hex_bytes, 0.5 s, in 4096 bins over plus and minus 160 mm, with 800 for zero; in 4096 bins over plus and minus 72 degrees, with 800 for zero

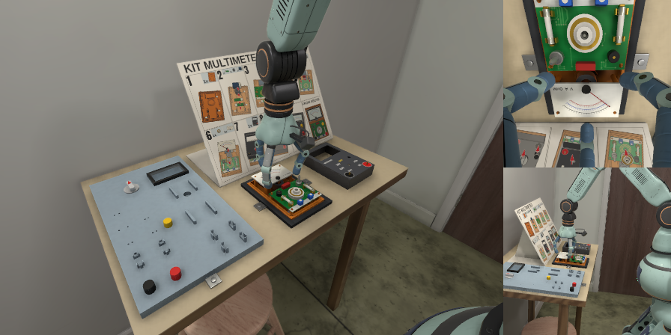R 53 361 528, 0 100 1, -99 1 -11, 82, tips 0 -49 147, 42 25 147, -43 25 147. Camera 399, -1 55 83, 100 1 0

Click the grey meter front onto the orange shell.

79B6997678038019090558006A580194A8BF7F66BE8B97F9
